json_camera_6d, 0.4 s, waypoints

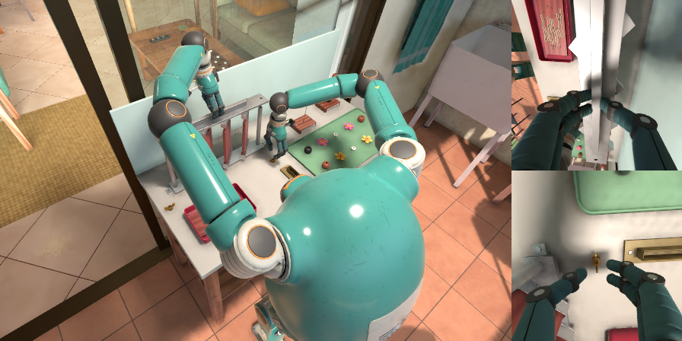R 75 -78 1198, -3 66 75, 61 61 -51, 27, tips 0 -23 145, 12 22 147, -12 22 147. L -139 -198 1003, 13 65 75, -57 -57 59, 6, tips 0 11 145, 12 -12 146, -12 -11 147. Base. Camera 1746, 5 -64 -77
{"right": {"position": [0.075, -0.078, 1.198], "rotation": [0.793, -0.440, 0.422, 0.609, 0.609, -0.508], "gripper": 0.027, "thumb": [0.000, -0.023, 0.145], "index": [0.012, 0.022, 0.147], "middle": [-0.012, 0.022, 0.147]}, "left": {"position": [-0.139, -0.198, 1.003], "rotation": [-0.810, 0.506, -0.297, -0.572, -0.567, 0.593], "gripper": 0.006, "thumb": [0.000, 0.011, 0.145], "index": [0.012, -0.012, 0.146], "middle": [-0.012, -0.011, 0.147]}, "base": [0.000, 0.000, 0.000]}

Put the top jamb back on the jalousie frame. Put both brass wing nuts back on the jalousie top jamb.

{"right": {"position": [0.075, -0.076, 1.201], "rotation": [0.793, -0.439, 0.422, 0.608, 0.611, -0.508], "gripper": 0.028, "thumb": [0.000, -0.023, 0.145], "index": [0.012, 0.021, 0.146], "middle": [-0.012, 0.021, 0.146]}, "left": {"position": [-0.138, -0.199, 1.001], "rotation": [-0.810, 0.506, -0.296, -0.571, -0.568, 0.593], "gripper": 0.000, "thumb": [0.000, -0.019, 0.127], "index": [0.012, 0.014, 0.132], "middle": [-0.012, 0.018, 0.129]}, "base": [0.000, 0.000, 0.000]}
